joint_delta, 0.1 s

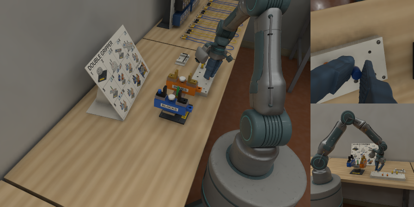R joints 50 31 104 15 53 -44, 392 -355 946, 8 24 -97, 28 93 25, 14. Torso joints 174. Base. Camera 11 661 1695, 42 -61 -67, -81 -59 3

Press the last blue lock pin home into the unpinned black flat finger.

R485444512490545506494 B500500500
